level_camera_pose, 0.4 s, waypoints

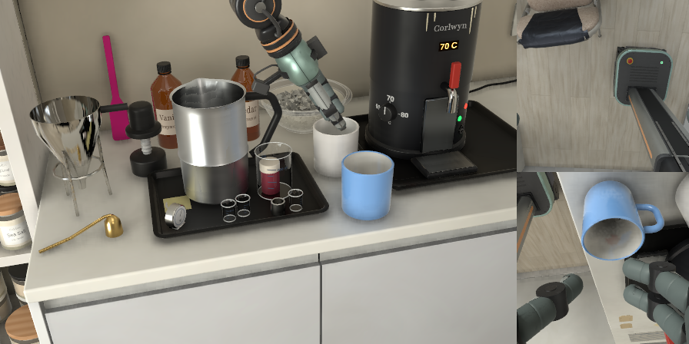R 106 421 919, 52 85 8, -13 -2 99, 30, tips 0 -24 145, 12 23 146, -12 24 147. L 277 198 63, 0 100 0, -21 0 98, 126, tips 0 75 145, 12 -74 147, -12 -74 147. Camera 624, -2 49 87, 100 5 0
R527605480552585508487498599030t500500500i500500500m500500500 L569549266500600500479500598126t500500500i500500500m500500500

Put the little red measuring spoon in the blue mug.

done
